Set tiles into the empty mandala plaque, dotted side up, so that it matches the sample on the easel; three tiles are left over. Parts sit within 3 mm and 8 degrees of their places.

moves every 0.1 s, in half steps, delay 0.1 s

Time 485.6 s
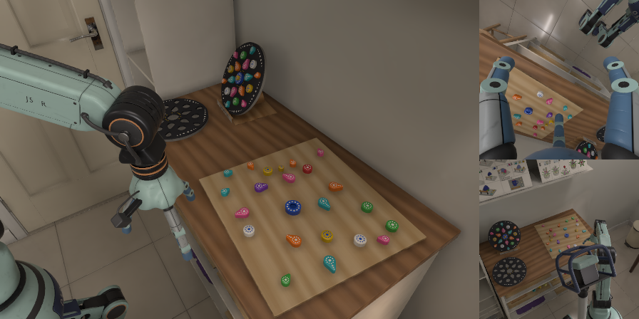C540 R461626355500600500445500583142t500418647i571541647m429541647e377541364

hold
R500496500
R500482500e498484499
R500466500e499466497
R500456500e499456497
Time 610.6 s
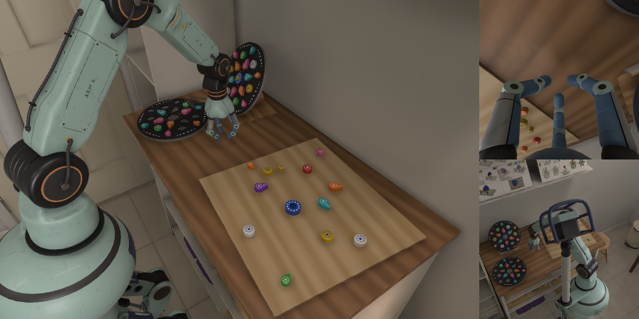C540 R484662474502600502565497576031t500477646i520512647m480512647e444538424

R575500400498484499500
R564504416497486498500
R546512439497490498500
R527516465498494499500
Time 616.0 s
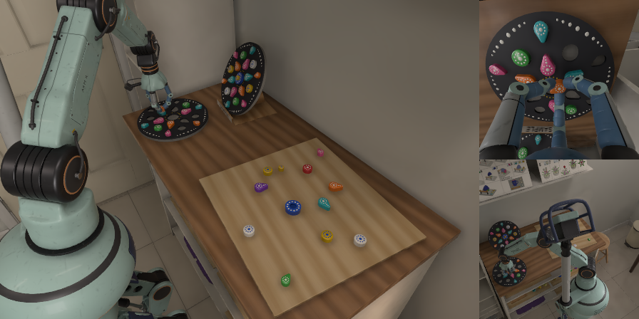C540 R418662526502600502506498600014t500486645i514508645m487508645e415550451

R437510558502490501500i468482474m531481474
R458516538502492501500
R480518519
R493514508
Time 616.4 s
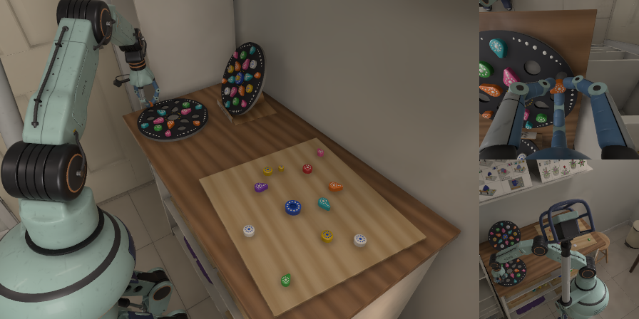C540 R406665538502600502500498600014t500486645i514508645m487508645e407561459

R499508502
hold
hold
hold
hold
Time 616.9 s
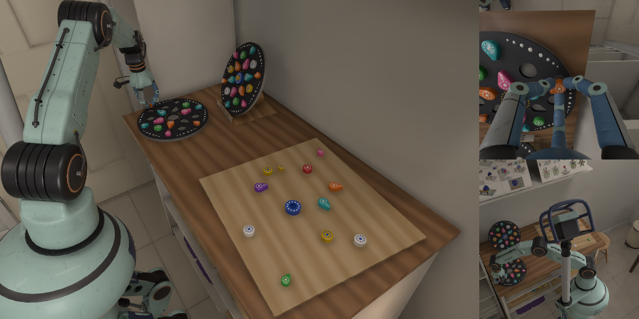C540 R405666538501600503500497600014t500486645i514508645m487508645e407561460

R502506501
R502512501499500502500
R500516500
R500516500497500501500
R498512499
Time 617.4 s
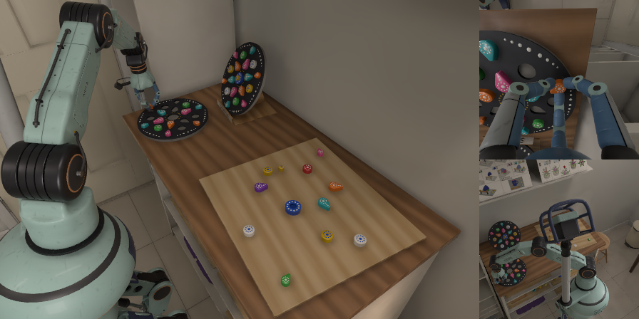C540 R406668538501600502500498600014t500486645i514508645m487508645e407563460

R500510500
R500508500
hold
R500502500
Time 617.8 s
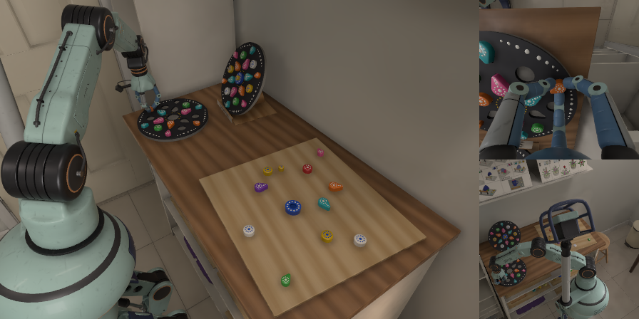C540 R406670538501600501500499600014t500486645i514508645m487508645e407565461

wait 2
Rt500514493i482489489m518489489
Rt500499500i499500500m501500500
Rt500498500i502501500m498501500
Rt500496500i503502500m497502500
R500504500
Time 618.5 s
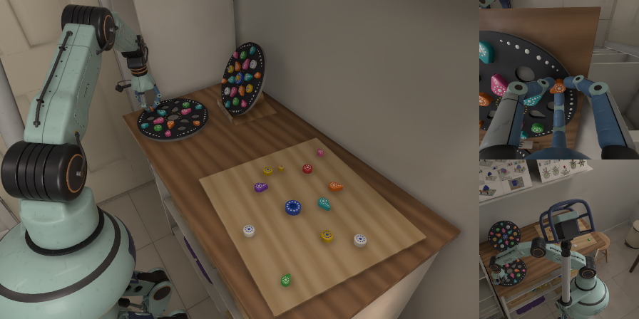C540 R406670538501600501500499600019t500483645i516509645m485509646e407565461

Ri502501500m498501500
Rt500498500
hold
R500498500t500497501i502501501
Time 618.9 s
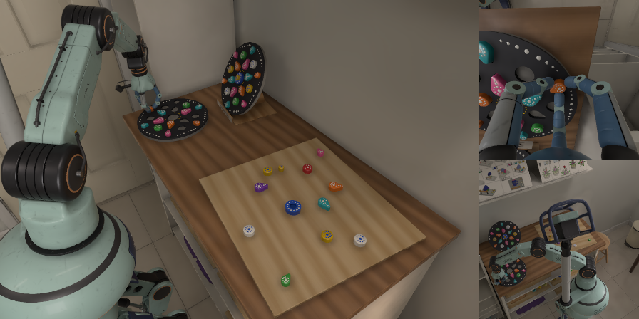C540 R406670538501600501500499600021t500482644i516509645m484509645e407565461

R500488500m498501501
R502476497t500494501i506504501m494503501
R506466494500502500500t500494501m494503501
R519466483
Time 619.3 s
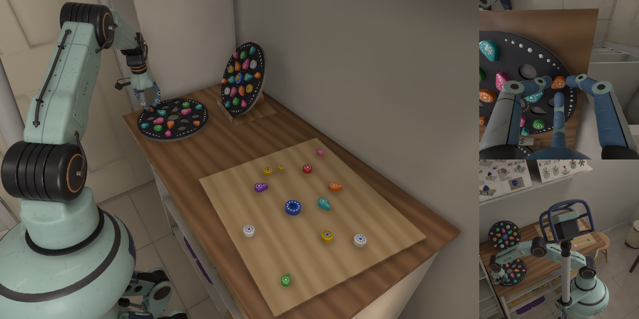C540 R406666537501600501500499600032t500476646i521512646m480512646e408562460

R539476464500504500500
R564484444500508500500t500499500
R584492426500510500500m499501500
R593498417499510502500t500499500
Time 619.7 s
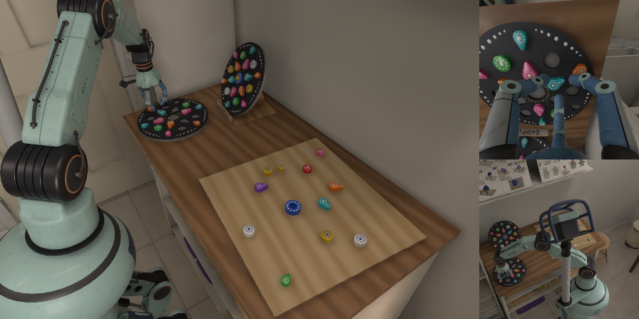C540 R419662526501600502505498600036t500474646i523513646m477513647e415551452

R595500414497510501500
R598500413498510499500
R599500411498510499500
R597500410498510499500
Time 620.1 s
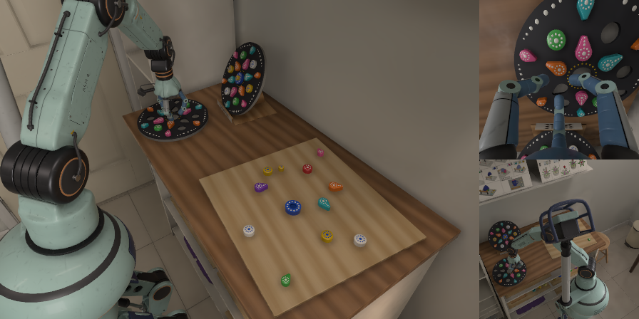C540 R440662507500600502513498599037t500473646i523513646m477514647e426543441

R595500414498510499500
R598500413498510499500
R598500413498510499500
R595500414498510499500
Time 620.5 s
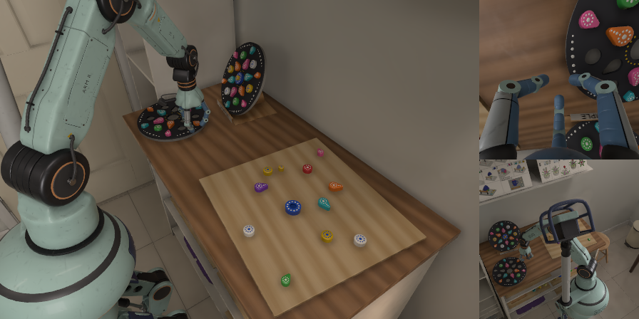C540 R459662490500600501519498598037t500473646i523513646m477514647e432539433

R597500415498510499500
R597500415498510499500
R595500414498512499500
R599500411498512499500
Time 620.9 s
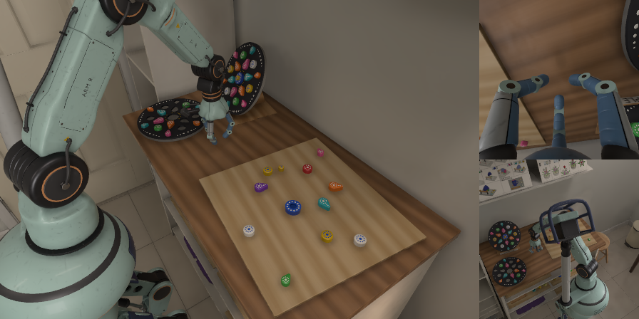C540 R483662469500600501528499596037t500473646i523513646m477514647e443536422

R597500415500510500500
R597500415498510499500
R597500415498510499500
R598500413498510499500
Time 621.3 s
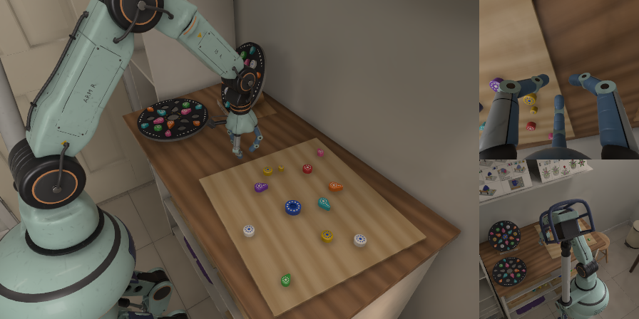C540 R504662450500600501535499594037t500473646i523513646m477514647e453538414

R598500413498510499500
R597500415498510499500
R598500413498510499500
R598500413498512499500
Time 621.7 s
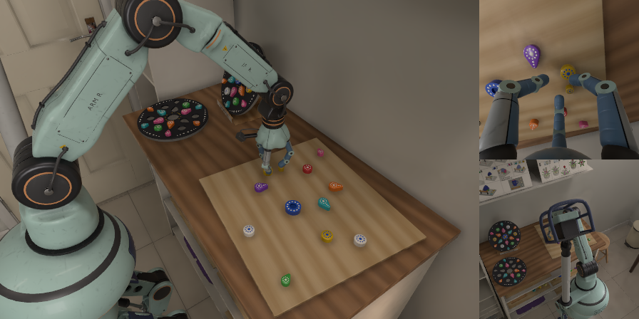C540 R525662431500600501542500591037t500473646i523513646m477514647e463543406

R598500413498512499500
R594500415498510499500
R588502421499508497500
R571506437499508497500
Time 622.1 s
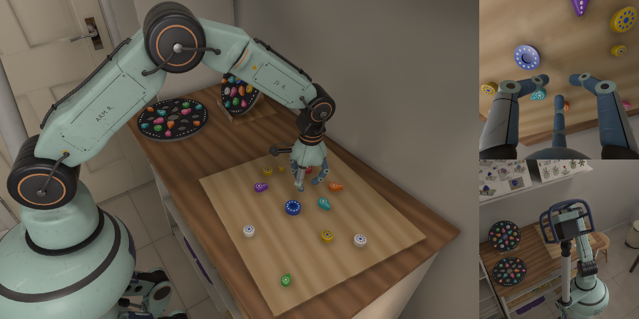C540 R545662412500600500549500587037t500473646i523513646m477514647e473552398

R552514453
R530518476
R512516491500502500500
R504510498
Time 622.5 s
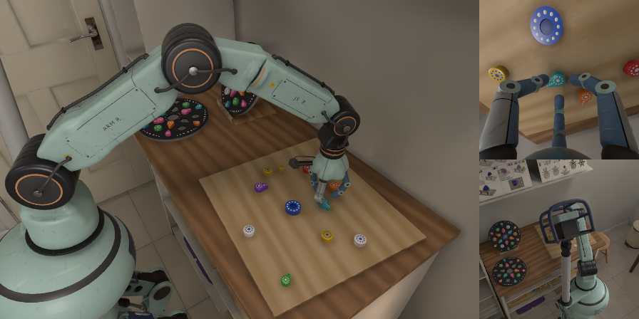C540 R553665406500600500551500586037t500473646i523513646m477514647e478558395

hold
hold
hold
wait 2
R498510499
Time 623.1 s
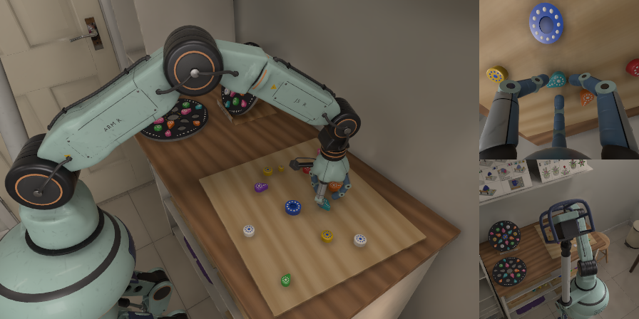C540 R553666406500600500552500586037t500473646i523513646m477514647e478559395

R498518499
R498520499
R500516500
R500510500
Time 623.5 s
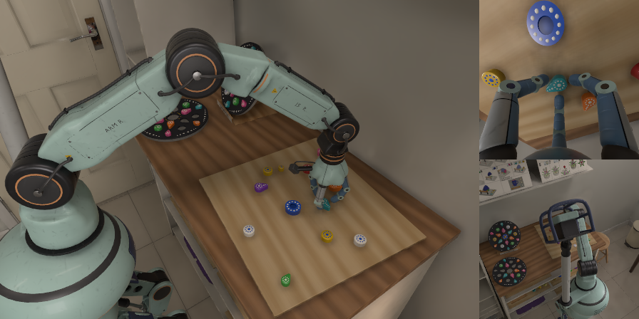C540 R553669405499600500552500586037t500473646i523513646m477514647e479560395

R500506500t500504500i497498500m504497500
R500504500
Rt500504500i497498500
Rt500504500i496498500m504498500
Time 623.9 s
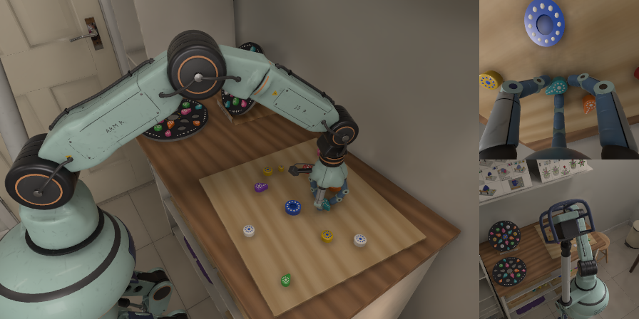C540 R553670405500600500552500586030t500477646i520512646m480511647e480561395

R500502500t500504500i496498500m504498500
hold
R500500500t500508497i490494495m511493495
Rt500519490i476486484m525486483
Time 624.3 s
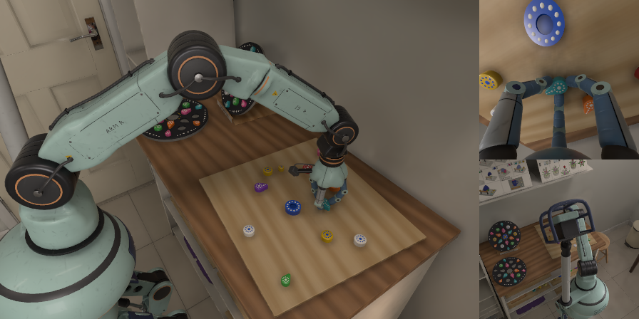C540 R553670405500600500552500586025t500480646i518511647m482510647e480561395

Rt500526484i468481475m533481474
Rt500523487i472484481m528484479
Rt500523487i472484480m528483479
R500498500t500524486i470483478m530482477
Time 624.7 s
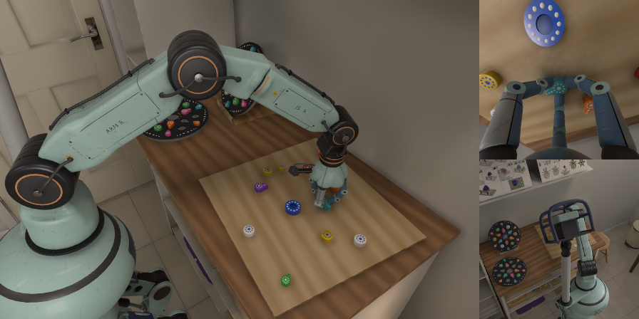C540 R553670405500600500552500586021t500482645i516509645m484510645e480561395

R500496500m531481476
R500496500t500525485i470483477
R500494500
R500490500
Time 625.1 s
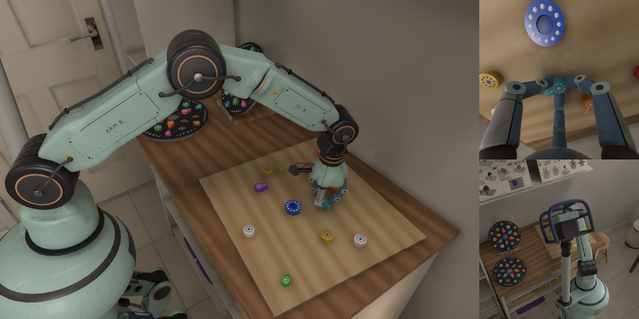C540 R553670405500600500552500586021t500482645i516509645m484509645e480561395

R500484500
R500480500i469482477m531481475
R494474506500498500500
R484470516
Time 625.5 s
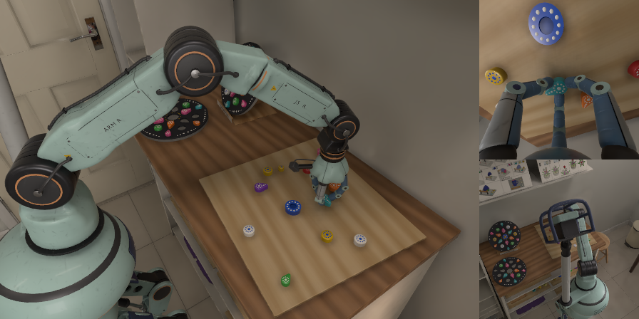C540 R553666406500600500552500586021t500482645i516509645m484509645e479559395

R463476537500494500500
R442486557500492500500
R424494577500490500500
R414498587500488500500
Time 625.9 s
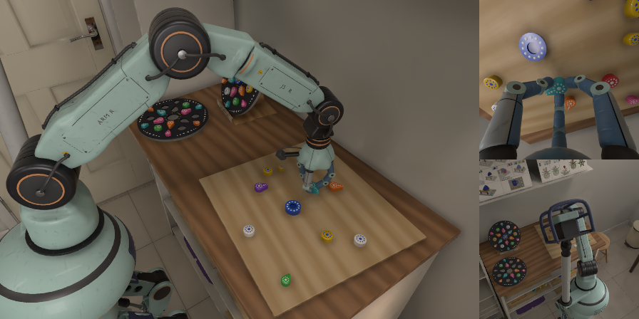C540 R541662417500600500547500588021t500482645i516509645m484509645e471550400

R408500593500486500500
R407500595499486502500
R409500591499488502500
R408500593502488501500
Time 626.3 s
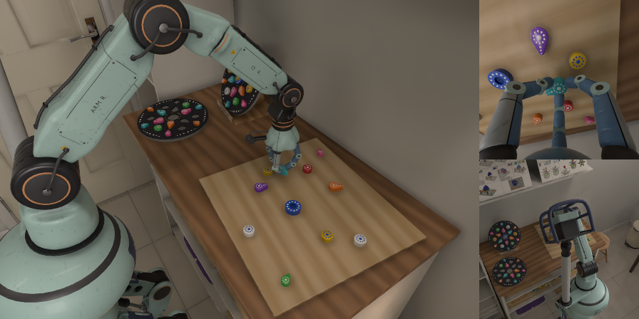C540 R523662435500600499539500592021t500482645i516509645m484509645e463544407

R409500591502488501500
R409500591501486503500
R407500595501486503500
R408500593502488501500
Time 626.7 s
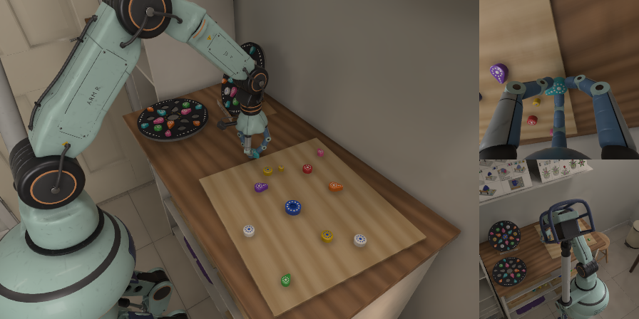C540 R501662458500600500528500596021t500482645i516509645m484509645e451540418

R409500591502488501500
R408500593500486500500
R409500591500486500500
R408500593501488503500
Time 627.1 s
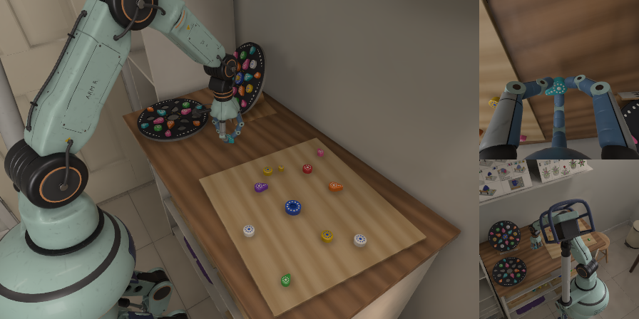C540 R483662475501600499520500598021t500482645i516509645m484509645e445539424

R408500593501488503500
R408500593502486501500m531480475
R408500593502486501500
R409500591502488501500
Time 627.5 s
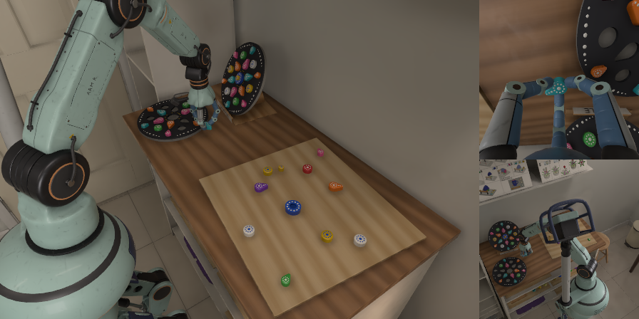C540 R463662496500600499510501599021t500482645i516509645m484509645e437542434

R414500587502488501500
R422502580502488501500
R442508561502492501500i470483478
R462516538502496501500
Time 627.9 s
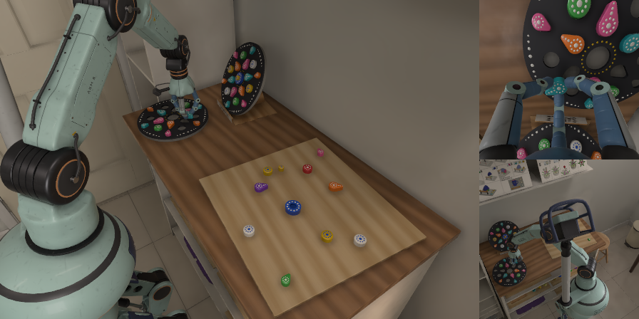C540 R444663515500600500501500600021t500482645i516509645m484509645e427549446

R481518517
R494514506500498500500
R500508500
R500502500502500501500
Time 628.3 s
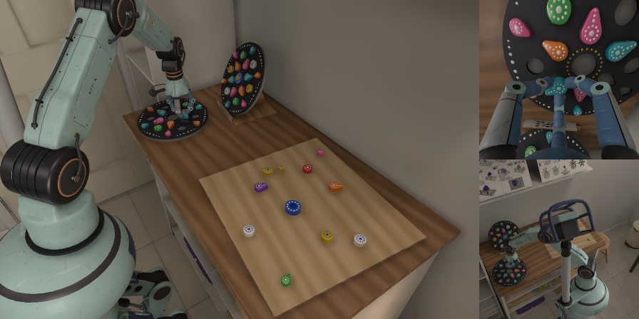C540 R442666517500600500500500600021t500482645i516510645m484509645e426551449

hold
hold
hold
R502506501498500499500
R502512501
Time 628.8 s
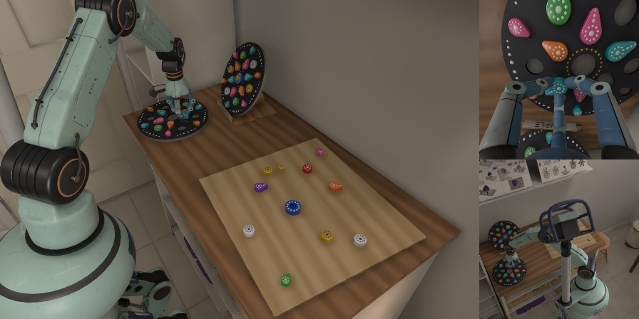C540 R442666517500600500500500600021t500482645i516510645m484509645e426552449

R500514500498498499500
R500514500
R500512500
R500508500
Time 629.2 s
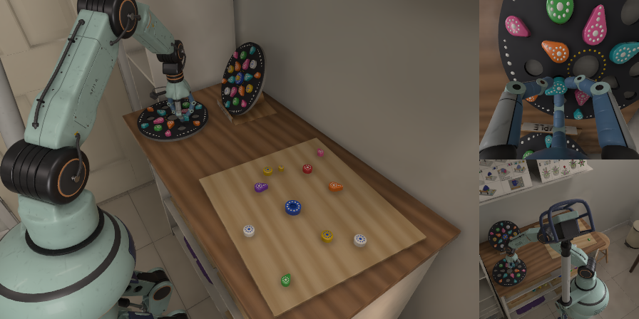C540 R442669517500600499499501600021t500482645i516510645m484509645e426553450

R500506500
R500504500
R500502500
hold
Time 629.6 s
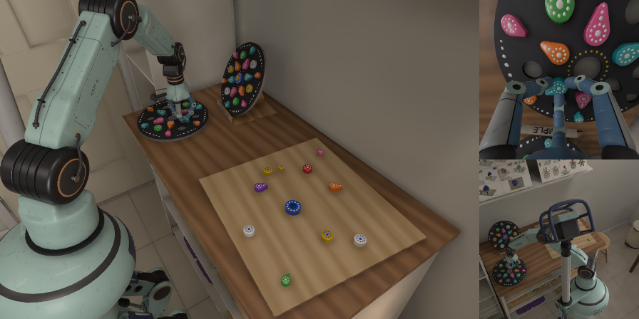C540 R442670517501600499499501600021t500482645i516510645m484509645e427554450

hold
Rt500513493i484490491m517489489
Rt500499500i499500500m501500500
Rt500498500i502501500m498501500
Rt500497500i503502500m497502500
Rm497502500
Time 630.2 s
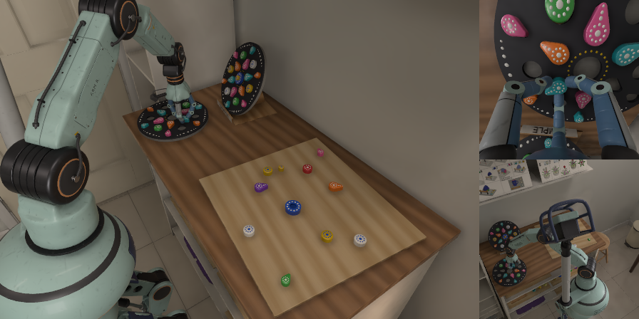C540 R442670517501600499499501600025t500479646i518510645m483510646e426554450

Rt500498500
Rt500499500i501501500
hold
R500496500m498501501
